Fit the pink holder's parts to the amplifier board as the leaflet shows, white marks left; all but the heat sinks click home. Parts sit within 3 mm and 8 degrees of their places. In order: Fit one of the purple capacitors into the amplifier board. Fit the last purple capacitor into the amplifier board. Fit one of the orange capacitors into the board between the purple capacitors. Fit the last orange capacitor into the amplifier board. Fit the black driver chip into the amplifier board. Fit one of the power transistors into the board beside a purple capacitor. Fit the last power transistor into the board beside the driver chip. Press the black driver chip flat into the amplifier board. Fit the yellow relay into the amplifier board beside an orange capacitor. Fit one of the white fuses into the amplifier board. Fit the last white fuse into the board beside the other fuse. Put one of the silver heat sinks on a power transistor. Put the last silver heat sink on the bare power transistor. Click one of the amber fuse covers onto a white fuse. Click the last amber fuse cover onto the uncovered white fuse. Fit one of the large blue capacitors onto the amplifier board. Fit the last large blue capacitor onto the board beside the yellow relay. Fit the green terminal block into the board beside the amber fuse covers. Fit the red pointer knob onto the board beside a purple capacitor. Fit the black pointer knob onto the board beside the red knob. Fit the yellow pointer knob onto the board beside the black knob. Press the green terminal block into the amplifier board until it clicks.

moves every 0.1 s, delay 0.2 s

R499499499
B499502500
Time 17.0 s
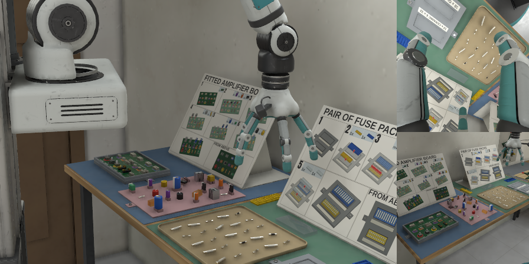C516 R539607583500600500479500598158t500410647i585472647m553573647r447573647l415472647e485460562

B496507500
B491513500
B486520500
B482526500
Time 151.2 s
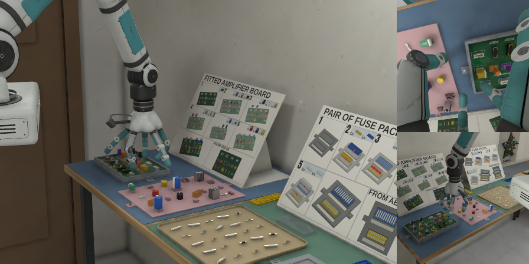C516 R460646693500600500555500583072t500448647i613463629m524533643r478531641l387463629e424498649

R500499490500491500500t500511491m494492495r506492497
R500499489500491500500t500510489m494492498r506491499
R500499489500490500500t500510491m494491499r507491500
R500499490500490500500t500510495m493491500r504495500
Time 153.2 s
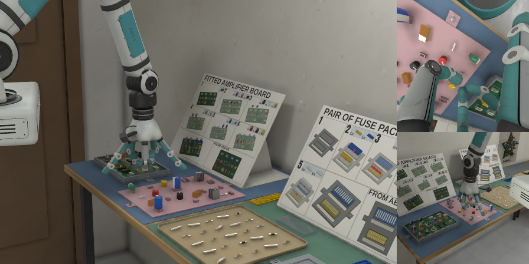C516 R461647673500600500484500599013t500485632i610464632m509511632r491512632l391465633e428494640

R500507490500491500500i503499497l498499498
R500508490500490500500
R500508489500490500500
R500508489500491499500
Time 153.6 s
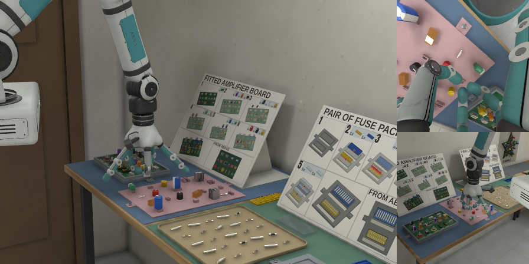C516 R461650668500600500470500595014t500485633i612463629m509512633r491512632l387463629e430495640

R500507490500491499500
R499506490500490500500
R500505490500490500500
R500504490500491500500
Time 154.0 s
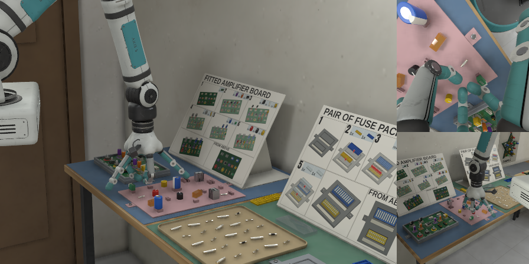C516 R461654664500600500456500590014t500485633i613463629m509512633r491512632l387463629e432497639

R500503491500492500500
R500501493500494500500
R500500495500496500500
hold
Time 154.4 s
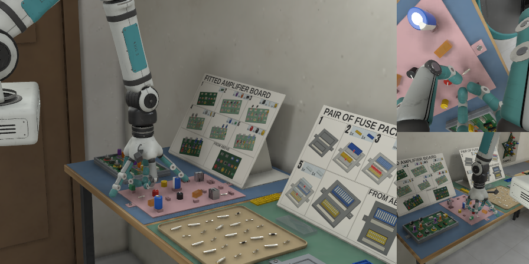C516 R462656661500600500445500583014t500485633i613463629m509512633r491512632l387463629e434498638

hold
R496504498
R493508498
R494513498
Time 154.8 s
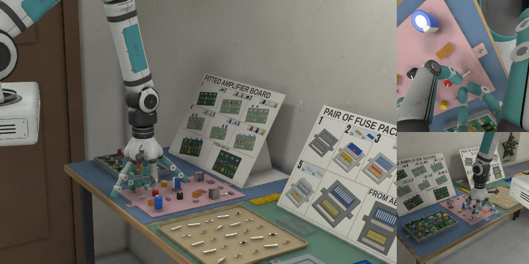C516 R462656660500600500443500582014t500485633i613463629m509512633r491512632l387463629e435498638

R497515499
R498512499
R499507499501499499500
R500503499
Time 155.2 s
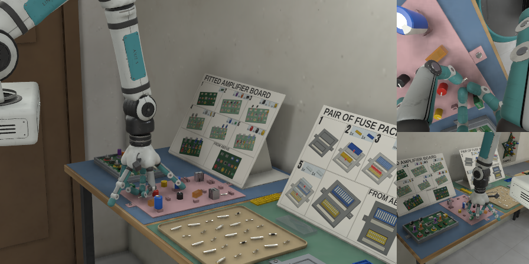C516 R460663660500600500443500582014t500485633i613463629m509512633r491512632l387463629e436502640

R499500499500500500500
hold
R500500499m500501500
Rt500502500m499499500r501499500
